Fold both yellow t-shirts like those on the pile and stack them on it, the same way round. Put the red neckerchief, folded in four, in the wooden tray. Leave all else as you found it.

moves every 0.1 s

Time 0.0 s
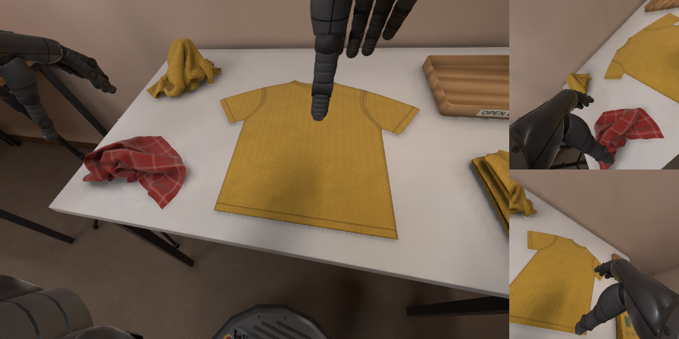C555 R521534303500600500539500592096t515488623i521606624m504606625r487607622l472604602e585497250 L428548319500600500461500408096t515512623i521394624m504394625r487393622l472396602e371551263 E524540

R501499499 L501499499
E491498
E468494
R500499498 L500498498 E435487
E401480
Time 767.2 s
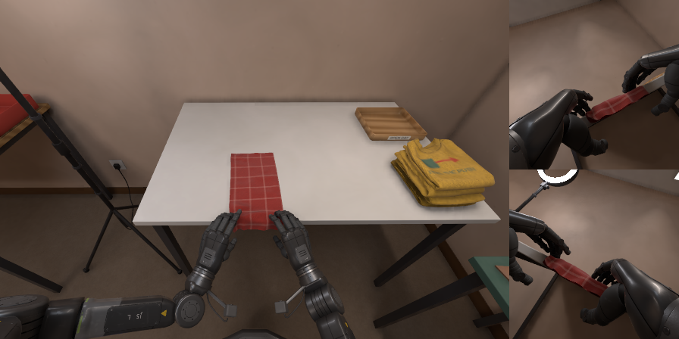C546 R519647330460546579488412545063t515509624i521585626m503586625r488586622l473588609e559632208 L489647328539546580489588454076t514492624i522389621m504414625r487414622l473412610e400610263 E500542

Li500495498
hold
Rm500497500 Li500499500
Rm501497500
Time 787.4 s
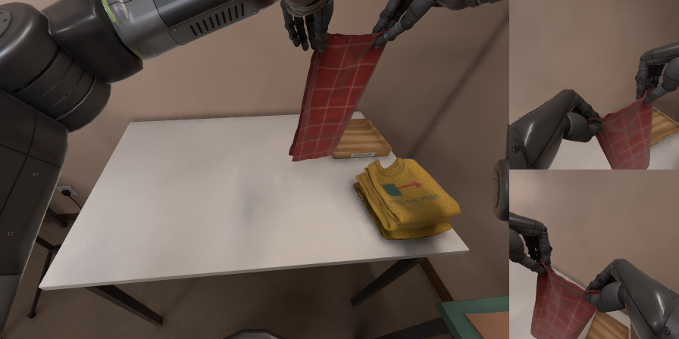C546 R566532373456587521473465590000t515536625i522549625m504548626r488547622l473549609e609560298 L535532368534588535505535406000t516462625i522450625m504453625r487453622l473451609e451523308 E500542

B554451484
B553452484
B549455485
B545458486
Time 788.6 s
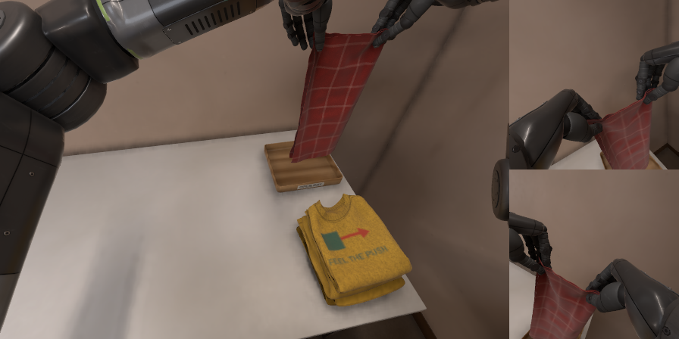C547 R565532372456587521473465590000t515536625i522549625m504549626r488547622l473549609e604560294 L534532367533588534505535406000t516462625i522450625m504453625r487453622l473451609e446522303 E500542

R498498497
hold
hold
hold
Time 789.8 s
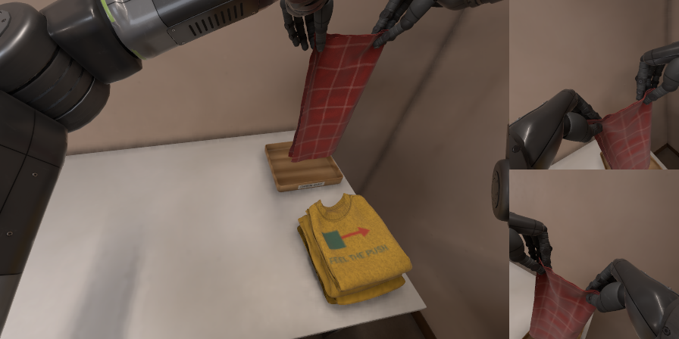C547 R566532373456587521473465590000t515536625i522549625m504548626r488547622l473549609e605560295 L535532368534588535505535406000t516462625i522450625m504453625r487453622l473451609e447523304 E500542

hold
hold
hold
hold
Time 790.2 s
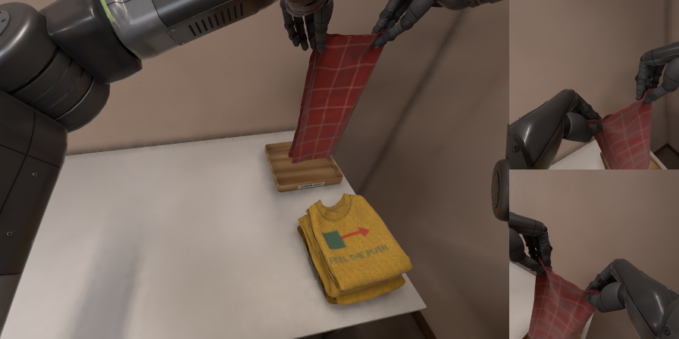C547 R566532373456587521473465590000t515536625i522549625m504548626r488547622l473549609e605560295 L535532368534588535505535406000t516462625i522450625m504453625r487453622l473451609e447523304 E500542

hold
hold
hold
hold
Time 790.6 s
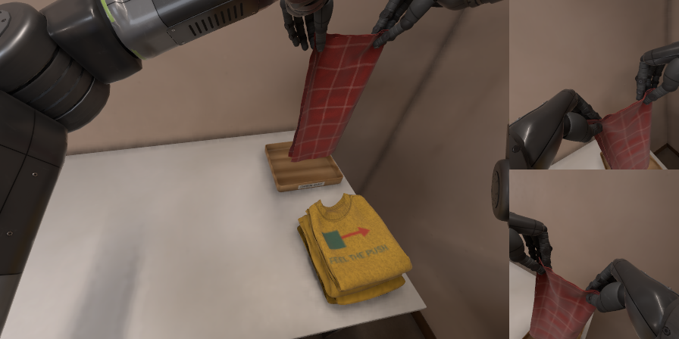C547 R566532373456587521473465590000t515536625i522549625m504548626r488547622l473549609e605560295 L535532368534588535505535406000t516462625i522450625m504453625r487453622l473451609e447523304 E500542

R499501498 L498501498
R498503497 L498504497
R497506495500501500500 L497507497500501500500
R497509494 L496510496
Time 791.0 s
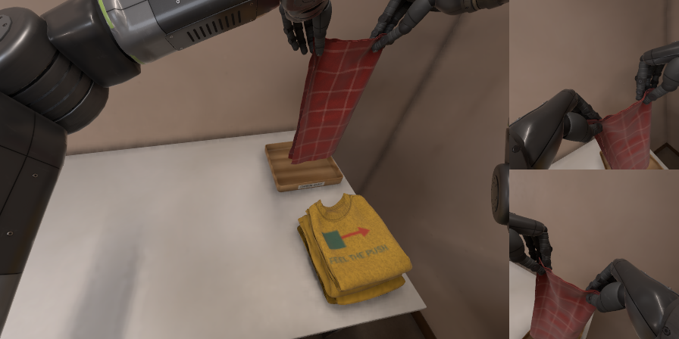C547 R565534372456587521473465590000t515536625i522549625m504548626r488547622l473549609e606562295 L535534367534588534504535406000t516462625i522450625m504453625r487453622l473451609e446524305 E500542

R497512494500502500500 L495512496500501500500
R497513494 L496514496500502500500
R497514494500502499500 L497515497
R497514494 L497515497500502499500
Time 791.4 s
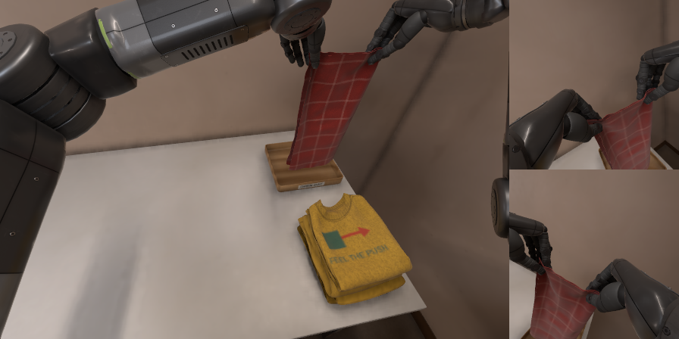C547 R565539370457587522475465590000t515536625i522549625m504548626r488547622l473549609e608567292 L534540366534588534502535406000t516462625i522450625m504453625r487453622l473451609e443527306 E500542

R497515495500501500500 L497515497
R498514496500501500500 L497514497500501500500
R499514496 L498515497500501500500
R500514497500501500500 L499515498500501500500e496506502
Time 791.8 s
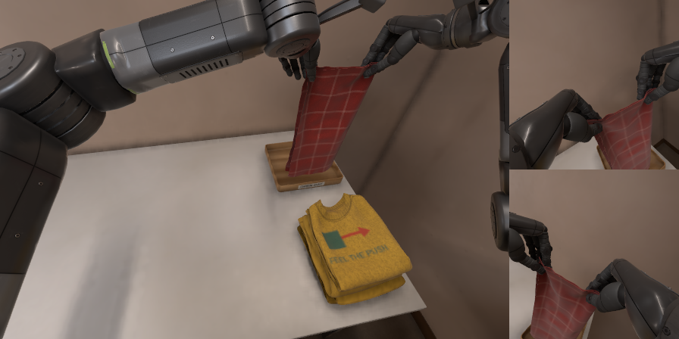C547 R564547369457587523477465591000t515536625i522549625m504548626r488547622l473549609e610572290 L533547365536587533501535406000t516462625i522450625m504453625r487453622l473451609e441531307 E500542

R499515497500501500500 L499515498500501500500
R499515497500501500500 L499515499500501500500
R499515497500501500500 L498515499
R499515498 L499515499500501500500
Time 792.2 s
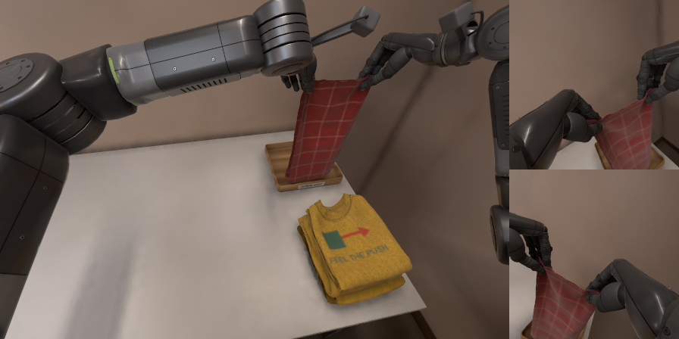C547 R564553368457587524478465591000t515536625i522549625m504548626r488547622l473549609e611577287 L533554365536587533500535406000t516462625i522450625m504453625r487453622l473451609e439534307 E500542

R498513499 L499513499
R499511499 L499511498
R499508499 L499508498
R499506499 L499506499
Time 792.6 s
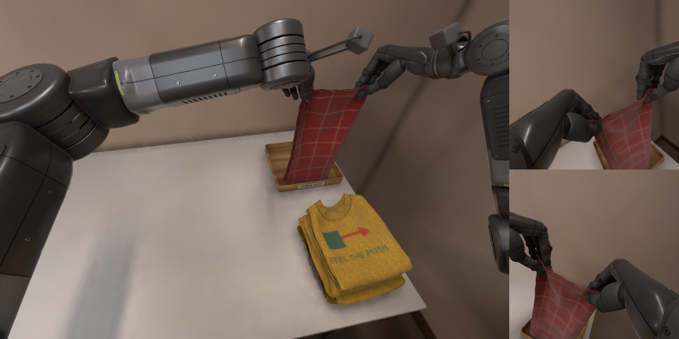C547 R564558368457587524478465591000t515536625i522549625m504548626r488547622l473549609e612580285 L533558365536587532499535406000t516462625i522450625m504453625r487453622l473451609e439537308 E500542

hold
hold
hold
hold
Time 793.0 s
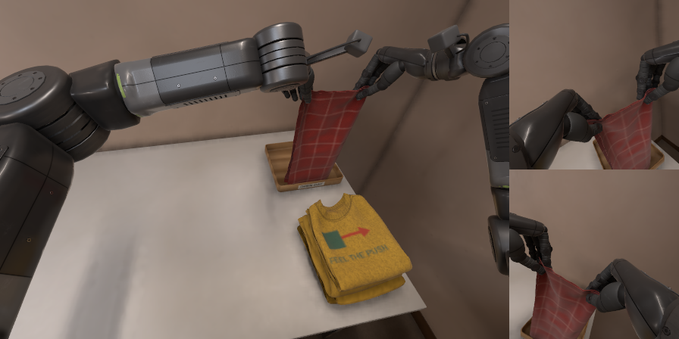C547 R564559369457587524478465591000t515536625i522549625m504548626r488547622l473549609e612580284 L533559365536587532499535406000t516462625i522450625m504453625r487453622l473451609e439538308 E500542

hold
R498503502501500500500 L498503502501500500500
R497507506 L497507506
R497508508501500500500 L496508508501500500500
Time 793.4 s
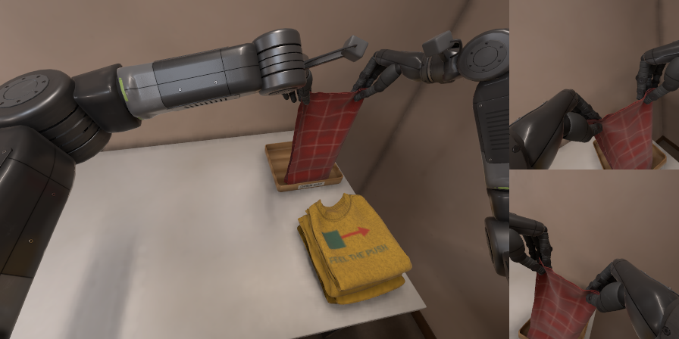C546 R564560370457587524478464591000t515536625i522549625m504548626r488547622l473549609e611581285 L533561367536587533499536407000t516462625i522450625m504453625r487453622l473451609e438539309 E500542

R497505509502500500500 L497505509502500500500
R497504510 L497504509e500501500
R497503510501499500500 L497503509501499500500
R497502511501499500500 L497502510
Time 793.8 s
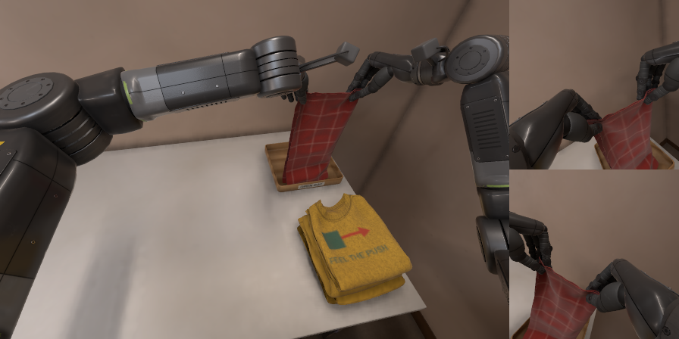C547 R563563375457587525478462590000t515536625i522549625m504548626r488547622l473549609e609582286 L532563371535587535500537407000t516462625i522450625m504453625r487453622l473451609e438540309 E500542

R497502512501499500500 L497503510501499500500
R497502512502499500500 L497503511502499500500
R496502511 L497502510502499500500
R497502510502499500500 L497502509502498500500
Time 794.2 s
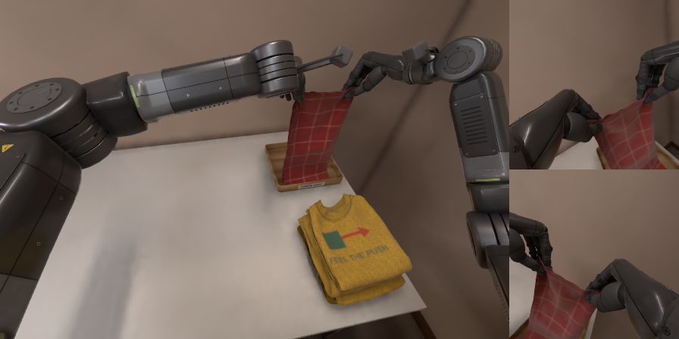C547 R562564380456586526476461589000t515536625i522549625m504548626r488547622l473549609e607582288 L531565376535586537501539408000t516462625i522450625m504453625r487453622l473451609e439541309 E500542

R497502510 L497502509
R497502511502499500500 L497503509502499500500
R496503511 L496504510
R497504511502499500500 L497504510502499500500
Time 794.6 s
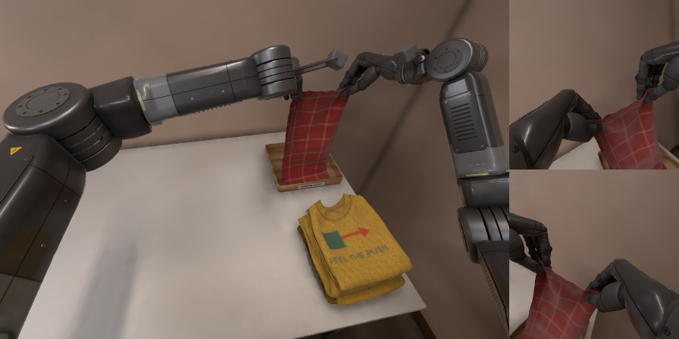C547 R562566384456586527475459588000t515536625i522549625m504548626r488547622l473549609e604582290 L531566380534586539502541409000t516462625i522450625m504453625r487453622l473451609e440543309 E500542

R497503510 L497503510
R497504510502499500500 L497503508502499500500
R497504510502499500500 L497504508502498500500
R497505510503499500500 L497505508503498500500e505503501
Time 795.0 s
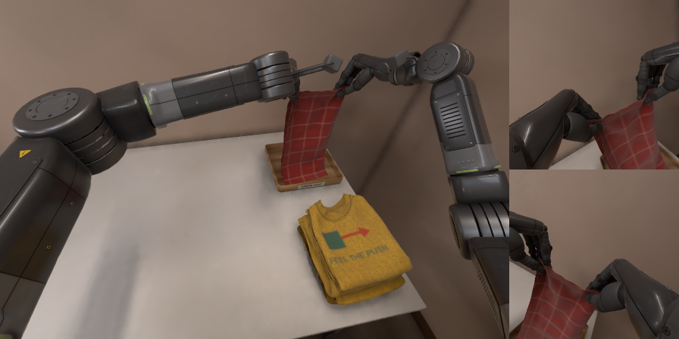C547 R561568389456585529474457587000t515536625i522549625m504548626r488547622l473549609e601582292 L530568384533585542503543410000t516462625i522450625m504453625r487453622l473451609e442545309 E500542

R497504510503499501500 L497505509e505502501
R497505510 L497505509503499500500
R497504509502499500500 L497505507
R498503505 L498503504
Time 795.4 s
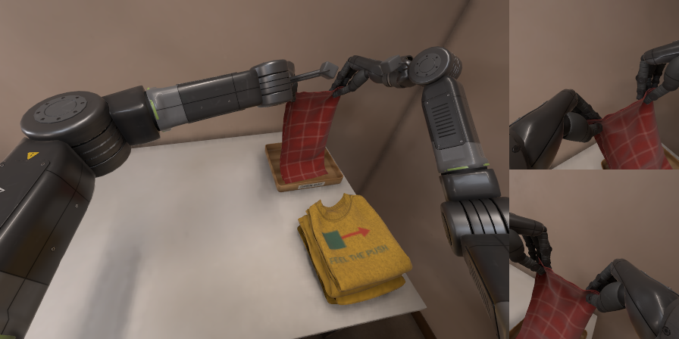C547 R560571394454584531473454585000t515536625i522549625m504548626r488547622l473549609e599582293 L529571388532583545505546411000t516462625i522450625m504453625r487453622l473451609e443546309 E500542

R498500501501500500500 L498500501501500500500
hold
R499498498
L499498499
hold
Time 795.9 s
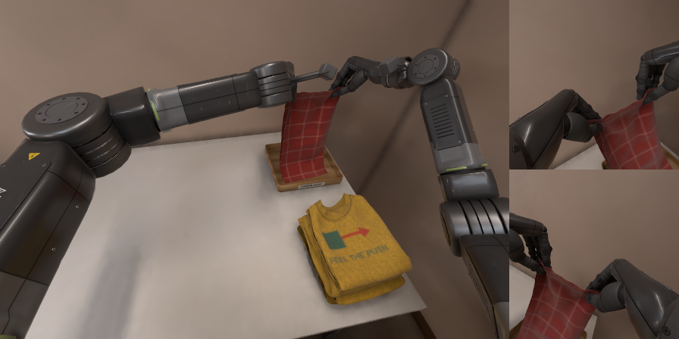C547 R560571394454583531473454585000t515536625i522549625m504548626r488547622l473549609e598582294 L529571389532583545504546412000t516462625i522450625m504453625r487453622l473451609e443547310 E500542

hold
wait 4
R499497497 L499498497
R500496495 L500497495499500500500
R500495492499501500500 L500494492
